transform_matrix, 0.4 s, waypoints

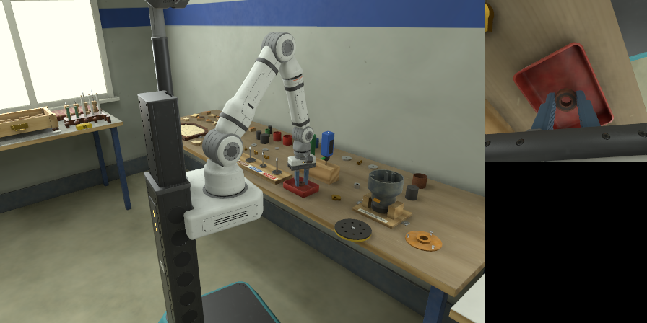R 441 50 796, 1 0 -100, -98 22 0, 29. Base. Camera -399 -1061 1484, 41 82 -39, 89 -46 -4
matrix: -0.218 -0.976 0.005 0.441 -0.976 0.218 0.003 0.050 -0.004 -0.004 -1.000 0.796; gripper: 0.029
base: 0.000 0.000 0.000

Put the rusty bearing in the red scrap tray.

matrix: -0.218 -0.976 0.007 0.441 -0.976 0.218 0.003 0.050 -0.005 -0.006 -1.000 0.775; gripper: 0.000
